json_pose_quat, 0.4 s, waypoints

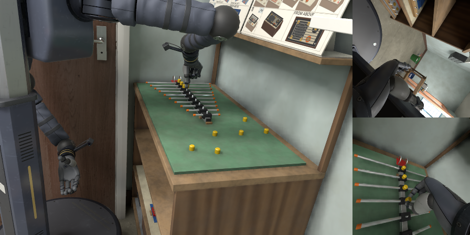R 558 -211 869, 1 -1 -100, 94 35 1, 3, tips 16 34 124, 16 60 125, 6 45 63, -11 43 56, -22 42 51. L 0 -103 621, -67 -57 48, 5 61 79, 96, tips 15 12 123, 21 -106 124, 4 -106 125, -13 -107 122, -28 -104 102. Base. Camera -488 -865 1217, 77 51 -38, 58 -81 9
{"right": {"position": [0.558, -0.211, 0.869], "rotation": [0.005, 0.572, 0.820, 0.000], "gripper": 0.003, "thumb": [0.016, 0.034, 0.124], "index": [0.016, 0.060, 0.125], "middle": [0.006, 0.045, 0.063], "ring": [-0.011, 0.043, 0.056], "little": [-0.022, 0.042, 0.051]}, "left": {"position": [0.000, -0.103, 0.621], "rotation": [0.842, 0.403, -0.312, -0.178], "gripper": 0.096, "thumb": [0.015, 0.012, 0.123], "index": [0.021, -0.106, 0.124], "middle": [0.004, -0.106, 0.125], "ring": [-0.013, -0.107, 0.122], "little": [-0.028, -0.104, 0.102]}, "base": [0.000, 0.000, 0.000]}

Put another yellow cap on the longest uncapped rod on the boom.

{"right": {"position": [0.558, -0.211, 0.862], "rotation": [0.018, 0.572, 0.820, 0.006], "gripper": 0.000, "thumb": [0.017, 0.045, 0.121], "index": [0.018, 0.048, 0.122], "ring": [-0.011, 0.044, 0.055], "little": [-0.022, 0.041, 0.051]}, "base": [-0.001, 0.000, 0.000]}
